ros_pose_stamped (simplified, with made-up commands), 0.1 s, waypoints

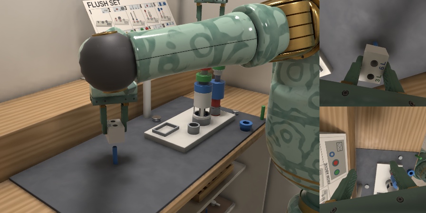R 560 -147 299, -1 0 -100, -88 -47 1, 68. L 405 379 102, -1 3 -100, 38 92 2, 39. Base. Camera -264 810 483, 70 -61 -38, -66 -75 1
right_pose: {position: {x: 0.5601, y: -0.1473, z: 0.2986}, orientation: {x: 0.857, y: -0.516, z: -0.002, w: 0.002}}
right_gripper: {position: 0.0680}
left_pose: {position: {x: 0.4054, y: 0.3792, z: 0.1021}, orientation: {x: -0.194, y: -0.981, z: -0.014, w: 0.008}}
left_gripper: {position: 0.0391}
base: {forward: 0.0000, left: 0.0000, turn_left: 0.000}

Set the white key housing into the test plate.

right_pose: {position: {x: 0.5597, y: -0.1473, z: 0.2986}, orientation: {x: 0.857, y: -0.516, z: -0.002, w: 0.002}}
left_pose: {position: {x: 0.4087, y: 0.3328, z: 0.1014}, orientation: {x: -0.308, y: -0.951, z: -0.016, w: 0.008}}
left_gripper: {position: 0.0014}
base: {forward: 0.0001, left: 0.0000, turn_left: 0.000}
